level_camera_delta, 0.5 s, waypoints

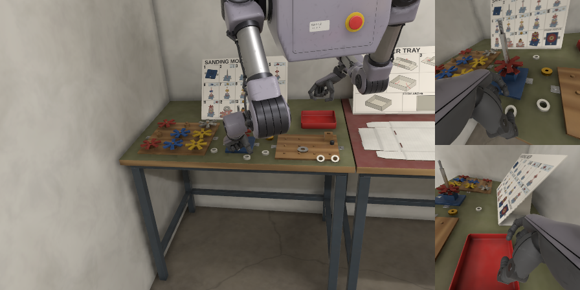R 408 627 1492, -20 92 -34, -80 4 60, 21, tips 15 22 108, 23 71 109, 5 43 74, -11 40 66, -27 37 59. L 45 677 1195, 38 91 15, 45 -4 -89, 21, tips 16 -21 108, 23 -71 110, 5 -43 75, -11 -40 66, -27 -38 60. Base. Camera 1494, -5 47 88, 100 10 0

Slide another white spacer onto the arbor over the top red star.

R500500500500500500501t499499500i500500500m500500500r500500499l500500500 L498541499500500500501t500501500i500500500m500500500r500500500l500500500 B500500500
